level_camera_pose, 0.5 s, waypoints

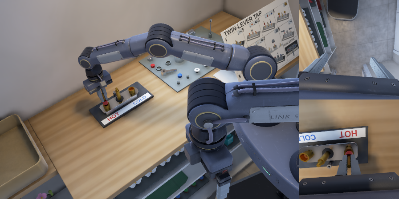R -331 882 905, 0 100 -1, -81 0 -59, 8. L 47 592 339, 0 100 0, 35 0 -94, 110. Base. Camera 974, -10 71 70, 99 14 0
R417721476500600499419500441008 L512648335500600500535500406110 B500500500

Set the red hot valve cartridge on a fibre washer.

R417726477500600499419500441000
